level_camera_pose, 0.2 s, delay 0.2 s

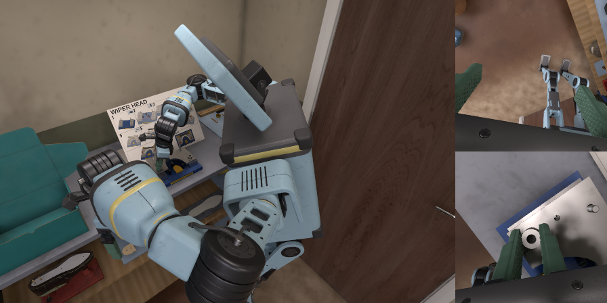R -282 816 866, -28 96 -8, -28 0 96, 20. L -236 586 382, 0 100 0, 4 0 100, 110. Base. Camera 1770, 2 64 77, 100 -3 0
R430704466472596492472500596020 L441646346500600500504500600110 B500500500

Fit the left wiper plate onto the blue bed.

R430706466472596493472499596000
